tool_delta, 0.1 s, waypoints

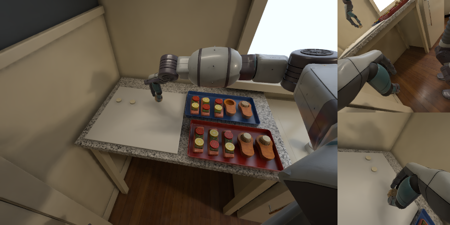R -66 528 638, 0 100 2, -42 -1 91, 31, tips 21 30 153, 29 78 155, 6 84 155. L -319 755 27, 4 100 7, -58 8 -81, 35, tips 22 -30 153, 30 -85 155, 6 -86 154. Base. Head -25 46. Camera 1542, 0 72 69, 100 0 0

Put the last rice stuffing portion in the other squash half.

R387454504500500500484t500502499i500498499m500498499 L500500500500501501501t500500500i501499499m500500500 B500500500 E500500
